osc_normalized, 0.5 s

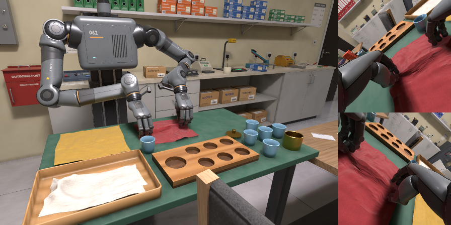R 413 77 17, 0 6 -100, 100 5 1, 35, tips 17 22 123, 26 73 125, 6 75 125, -15 73 121. L 418 247 31, 2 -4 -100, -100 6 -2, 0, tips 18 -43 121, 24 -57 124, 6 -56 123, -13 -54 121. Base. Camera 1167 -159 381, -86 39 -34, 42 91 1

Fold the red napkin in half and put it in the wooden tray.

[0.000, 0.000, 0.000, 0.000, 0.000, 0.000, 0.33, -0.001, 0.028, -0.007, 0.001, -0.034, -0.007, 0.000, -0.013, -0.009, 0.005, -0.044, 0.000, 0.000, 0.000, 0.000, 0.000, 0.000, 0.000, 0.99, 0.000, 0.000, 0.000, 0.000, 0.000, 0.000, 0.000, 0.000, 0.000, 0.000, 0.000, 0.000, 0.000, 0.000, 0.000]
